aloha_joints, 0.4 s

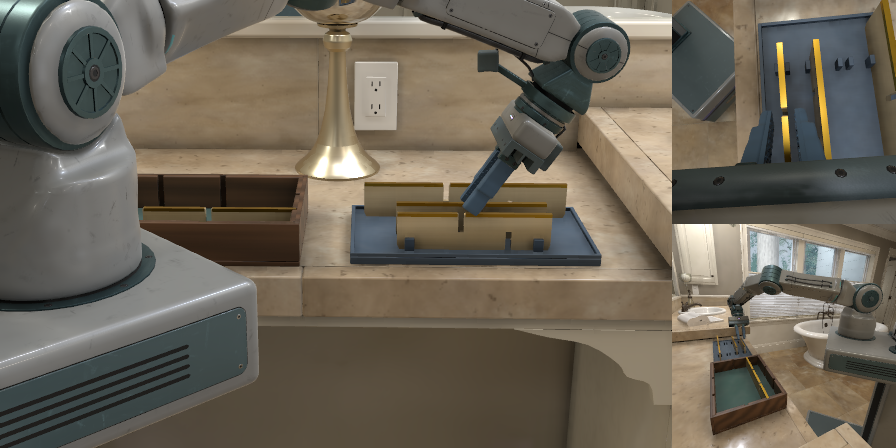R joints 159 -79 123 61 -111 -101 -168, 634 50 74, -41 39 -83, 69 72 0, 20. Torso joints 563. Base. Camera -275 -705 463, 63 70 -34, 74 -67 0
[2.775, -1.372, 2.150, 1.060, -1.931, -1.771, -2.932, 0.18, 0.563, 0.000, 0.000, 0.000]

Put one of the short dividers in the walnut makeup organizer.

[2.784, -1.409, 2.173, 1.048, -1.917, -1.732, -2.938, 0.18, 0.564, 0.000, 0.000, 0.000]
